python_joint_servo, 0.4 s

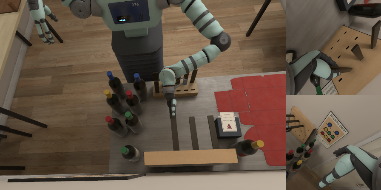R joints 11 143 31 106 157 -87 64, 329 -237 687, 0 0 -100, 100 0 0, 81, tips 13 -10 103, 18 89 104, 3 90 105. L joints 52 50 -71 110 18 -80 -67, 561 177 313, 97 -2 25, -25 -1 97, 6, tips 13 -28 104, 18 -46 106, 3 -47 105. Torso joints 404. Base. Camera 797 129 1140, -39 -10 -91, 2 99 -12
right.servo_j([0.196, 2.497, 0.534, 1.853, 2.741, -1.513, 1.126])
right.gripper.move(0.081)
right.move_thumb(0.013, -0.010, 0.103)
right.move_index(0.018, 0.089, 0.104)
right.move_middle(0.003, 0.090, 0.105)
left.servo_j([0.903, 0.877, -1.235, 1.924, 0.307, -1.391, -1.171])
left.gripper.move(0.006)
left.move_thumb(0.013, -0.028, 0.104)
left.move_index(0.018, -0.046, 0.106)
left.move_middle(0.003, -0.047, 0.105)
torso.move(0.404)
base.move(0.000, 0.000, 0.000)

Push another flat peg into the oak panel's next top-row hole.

left.servo_j([0.918, 0.866, -1.238, 1.884, 0.303, -1.359, -1.181])
left.gripper.move(0.000)
left.move_thumb(0.014, -0.034, 0.103)
left.move_index(0.017, -0.043, 0.104)
left.move_middle(0.004, -0.045, 0.105)
